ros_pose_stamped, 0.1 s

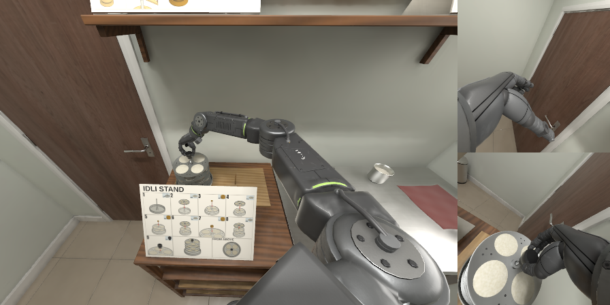R 677 -209 1138, -1 0 -100, 72 69 -1, 24, tips 13 19 104, 19 56 106, 4 57 105, -9 36 47, -18 35 43. L 497 149 1523, 73 -56 -39, -62 -78 -3, 81, tips 13 10 103, 18 -89 104, 3 -89 105, -11 -90 102, -24 -88 86. Base. Head -35 40. Camera 124 -49 1605, 62 -44 -65, -58 -82 0
right_pose: {position: {x: 0.6770, y: -0.2092, z: 1.1375}, orientation: {x: -0.392, y: -0.920, z: 0.002, w: 0.002}}
right_gripper: {position: 0.0245}
right_thumb: {thumb_x: 0.0131, thumb_y: 0.0193, thumb_z: 0.1043}
right_index: {index_x: 0.0193, index_y: 0.0562, index_z: 0.1059}
right_middle: {middle_x: 0.0044, middle_y: 0.0565, middle_z: 0.1049}
right_ring: {ring_x: -0.0089, ring_y: 0.0358, ring_z: 0.0469}
right_little: {little_x: -0.0185, little_y: 0.0351, little_z: 0.0426}
left_pose: {position: {x: 0.4968, y: 0.1487, z: 1.5231}, orientation: {x: 0.785, y: -0.285, z: 0.524, w: 0.169}}
left_gripper: {position: 0.0806}
left_thumb: {thumb_x: 0.0126, thumb_y: 0.0103, thumb_z: 0.1033}
left_index: {index_x: 0.0178, index_y: -0.0890, index_z: 0.1043}
left_middle: {middle_x: 0.0033, middle_y: -0.0895, middle_z: 0.1053}
left_ring: {ring_x: -0.0106, ring_y: -0.0901, ring_z: 0.1021}
left_little: {little_x: -0.0237, little_y: -0.0879, little_z: 0.0857}
base: {forward: 0.0000, left: 0.0000, turn_left: 0.000}
head: {pan: -0.615, tilt: 0.701}

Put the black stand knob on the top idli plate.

right_pose: {position: {x: 0.6772, y: -0.2097, z: 1.1367}, orientation: {x: -0.393, y: -0.920, z: 0.000, w: 0.000}}
right_gripper: {position: 0.0097}
right_thumb: {thumb_x: 0.0150, thumb_y: 0.0422, thumb_z: 0.0967}
right_index: {index_x: 0.0176, index_y: 0.0419, index_z: 0.1016}
right_middle: {middle_x: 0.0044, middle_y: 0.0470, middle_z: 0.1013}
right_ring: {ring_x: -0.0091, ring_y: 0.0360, ring_z: 0.0466}
right_little: {little_x: -0.0179, little_y: 0.0343, little_z: 0.0433}
left_pose: {position: {x: 0.4968, y: 0.1482, z: 1.5232}, orientation: {x: 0.785, y: -0.285, z: 0.523, w: 0.169}}
base: {forward: 0.0000, left: -0.0001, turn_left: 0.000}
